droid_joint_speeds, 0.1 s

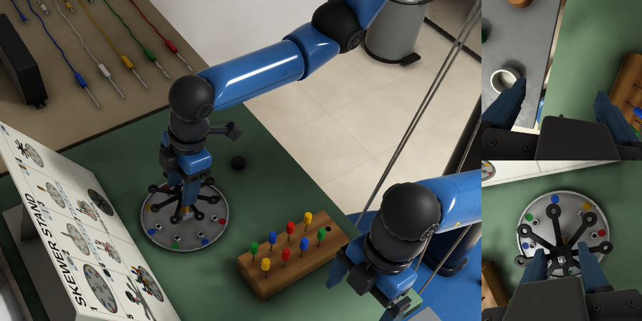R joints 0 31 65 0 -88 3, 650 -214 88, 14 0 -99, -5 -100 0, 44. L joints -7 17 95 -1 -102 7, 563 160 131, 17 0 -99, 0 -100 0, 94. Torso joints 801. Base. Camera 970 361 954, -40 -50 -77, -80 59 3

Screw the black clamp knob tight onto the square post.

[0.00, 0.02, 0.25, 0.00, -0.27, -0.01, 0.53, 0.00, 0.00, -0.01, 0.00, 0.00, 0.00, 0.00, 0.000, 0.000, 0.000, 0.00]
